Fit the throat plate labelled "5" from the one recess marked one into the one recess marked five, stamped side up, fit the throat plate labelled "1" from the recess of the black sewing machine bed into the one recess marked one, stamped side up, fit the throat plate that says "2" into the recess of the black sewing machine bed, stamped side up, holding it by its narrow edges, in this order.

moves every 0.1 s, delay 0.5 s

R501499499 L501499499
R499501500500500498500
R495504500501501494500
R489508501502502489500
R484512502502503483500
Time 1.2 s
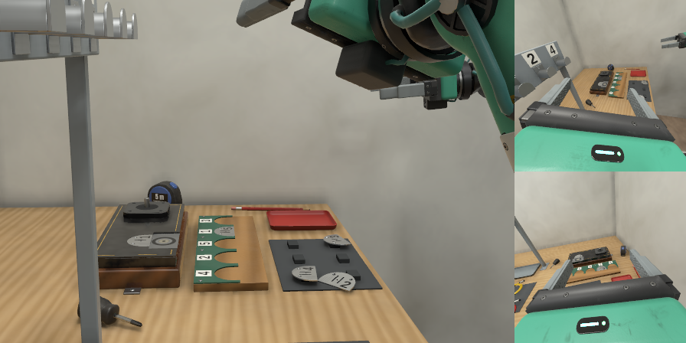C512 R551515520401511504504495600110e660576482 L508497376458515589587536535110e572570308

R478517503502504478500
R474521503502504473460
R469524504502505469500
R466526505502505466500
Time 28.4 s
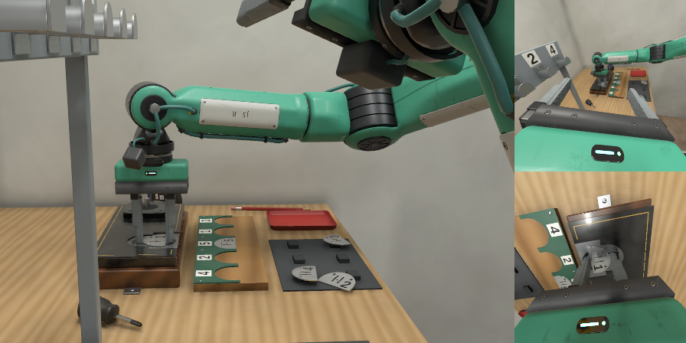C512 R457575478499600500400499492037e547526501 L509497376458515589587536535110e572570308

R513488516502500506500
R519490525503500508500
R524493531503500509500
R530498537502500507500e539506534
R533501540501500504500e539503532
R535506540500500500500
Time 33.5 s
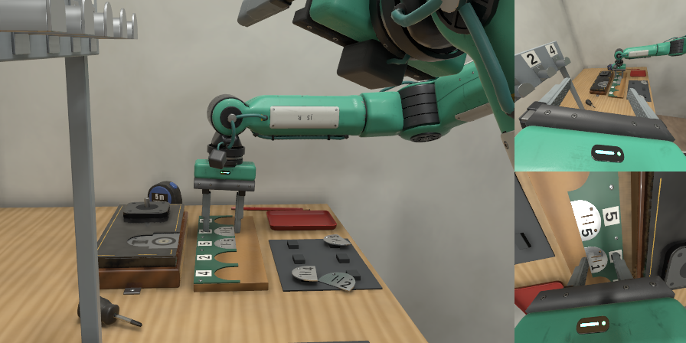C512 R481582516494600500401494492047e576527530 L509497376458515589587536535110e572570308

R508491497500502502500
R509487492500504503500
R512485485501509504500
R517486477501514506500
R522488468501520507500
R527489462501524508524e518506505
R532490456500527507500
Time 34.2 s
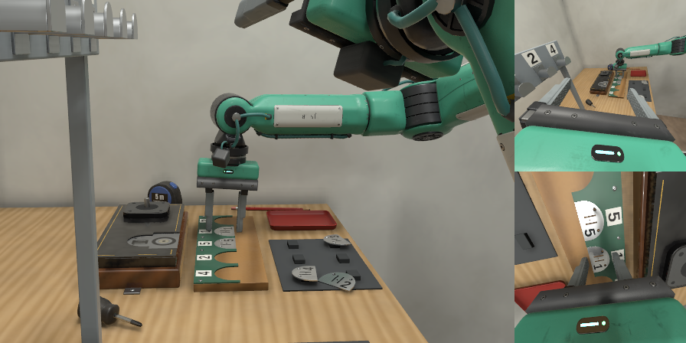C512 R483580515492600500401492494046e580526533 L508497376458515589587536535110e572570308

R534492453499529505500
R535495452498531502500
R537497451497531499500
R538498451497531495500
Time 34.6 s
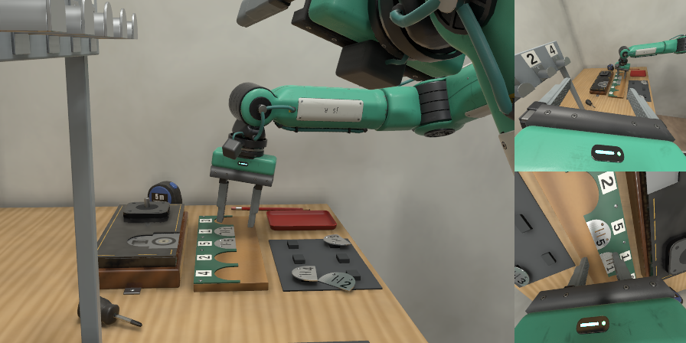C512 R491575505483598504403482517046e588526536 L509497376458515590587536535110e572570308

R538500452497531491500e480516482
R535502456498528489500e476506485
R531503463499524489500e476500487
R525504470500519491500e480499490
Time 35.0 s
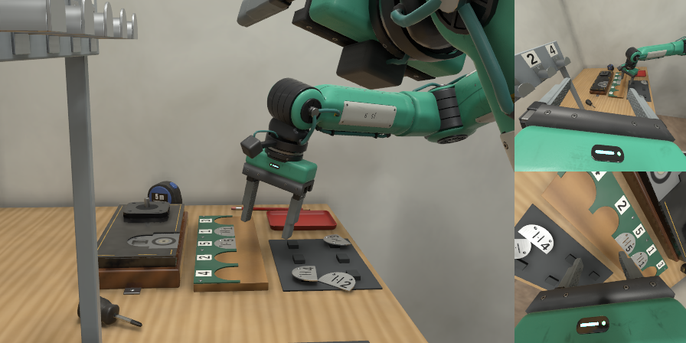C512 R506573486480597511420477556070e590532535 L509497376458515589587536535110e572570308

R518505478500514493500e484498492
R512505487500509495500e490497496
R506504493500504497500e493496498
hold
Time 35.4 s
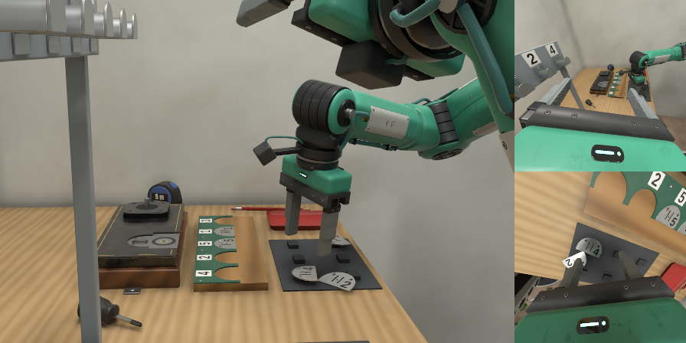C512 R521573467496599512449487585070e582535529 L508497376458515589587536535110e572570308

R501500499
hold
hold
hold
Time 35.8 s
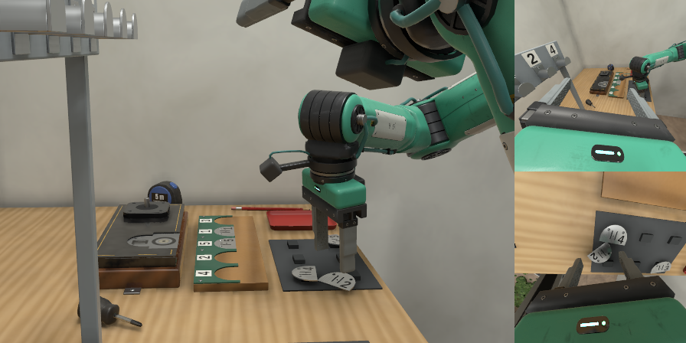C512 R528576460507599512464491593070e578534527 L508497376458515589587536535110e572570308

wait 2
R502504500500501500500e499498501
R503509501501501500500e500495503
R503512503e500493504
R503513503e502496504
R503511502500501501500
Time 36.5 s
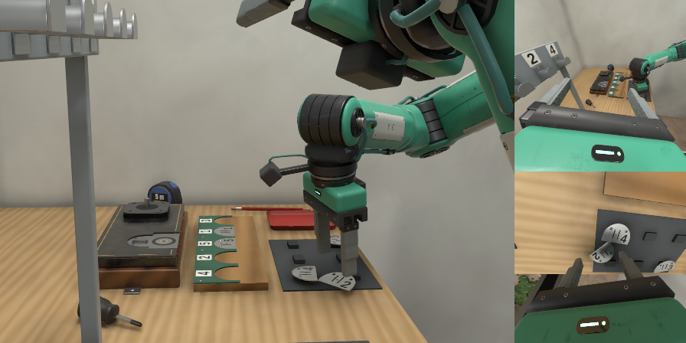C512 R528576459508599512464491593070e578534527 L508497376458515589587536535110e572570308

R502507501
R502505500
R502505500
R502503500
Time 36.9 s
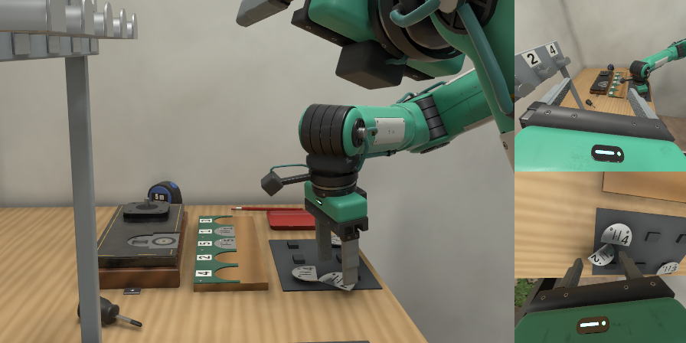C512 R529581460508599513465490593070e578532528 L509497376458515589587536535110e572570308

R501502500
hold
hold
R501500500500500500478
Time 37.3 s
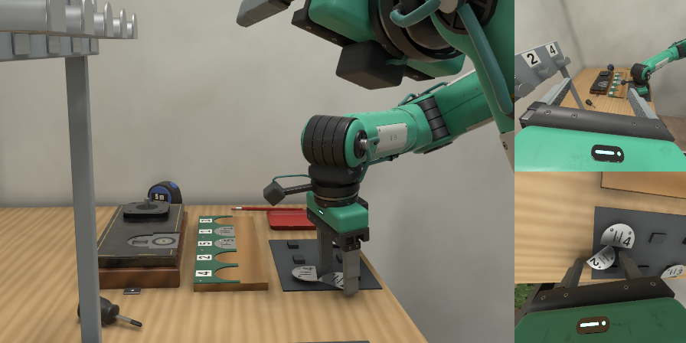C512 R529584461507599513466490593070e579532529 L509497376458515589587536535110e572570308

hold
hold
hold
hold
hold
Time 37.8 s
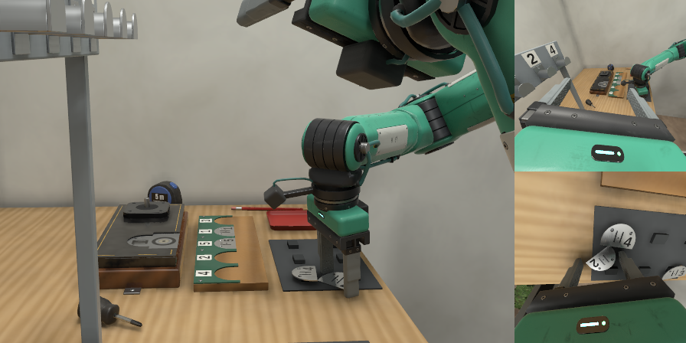C512 R529585461508599513466490593070e580532529 L509497376458515589587536535110e572570308

R503497499
R505495498
R505491498
R503488499
R498487501500496502500
R491487502500491505500
